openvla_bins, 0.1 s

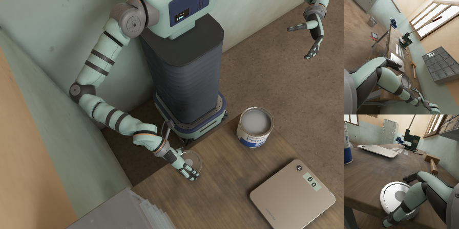R 63 171 939, 59 23 77, 40 75 -53, 81, tips 12 -20 99, 17 95 102, 2 99 100. L 395 -225 814, -83 52 -19, -54 -84 8, 81, tips 13 10 103, 18 -89 104, 3 -89 105. Camera 928, -12 -43 -90

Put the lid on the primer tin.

128 128 129 128 128 128 255 128 128 128 128 128 128 128 128 128 128 128 128 128 128 128 255 128 128 128 128 128 128 128 128 128
